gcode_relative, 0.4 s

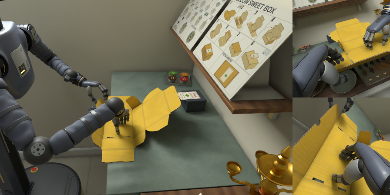R 531 -118 18, 8 0 -100, 10 99 1, 55, tips 16 12 124, 21 82 126, 4 82 125, -12 82 122, -27 84 109. L 434 94 43, 39 -49 -78, -89 3 -46, 40, tips 15 -20 124, 21 -75 126, 4 -75 125, -13 -75 122, -28 -77 109. Base. Camera 534 -965 717, 12 84 -53, 99 -12 4

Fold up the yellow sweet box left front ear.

T1 G91 G1 X0.0 Y0.0 Z0.0 A0.0 B0.0 C0.0 S55.6
T2 G91 G1 X32.1 Y-2.6 Z17.4 A0.7 B3.0 C-1.9 S40.1
